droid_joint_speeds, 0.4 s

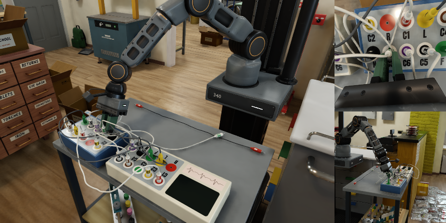R joints 29 51 83 35 27 -63, 611 -255 916, 46 3 -89, 8 -100 0, 11. Torso joints 557. Base. Camera 1004 283 1372, -69 -50 -53, -59 81 1

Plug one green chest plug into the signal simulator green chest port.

[0.01, 0.00, 0.00, 0.02, 0.01, -0.01, 0.72, 0.002, 0.000, 0.000, 0.000]
